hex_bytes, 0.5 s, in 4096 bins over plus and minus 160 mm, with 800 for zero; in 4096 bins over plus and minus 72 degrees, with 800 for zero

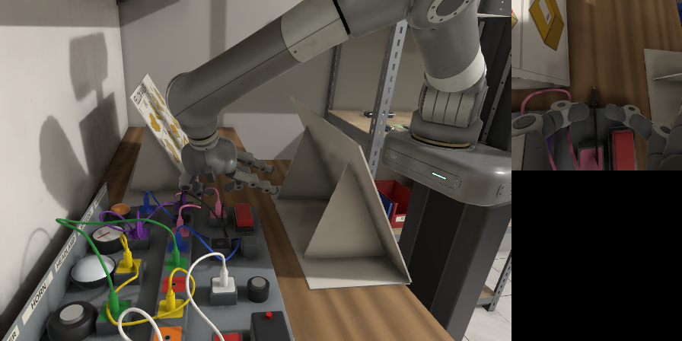R -64 348 713, 14 86 50, 98 -20 7, 21, tips 0 -23 157, 30 125 157, 0 21 160, -30 125 157. Base. Camera 1267, 2 38 93, 100 -6 0

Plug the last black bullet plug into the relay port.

7DF7F6A158038167F8DC0800800800800800800800800800800800800800800800
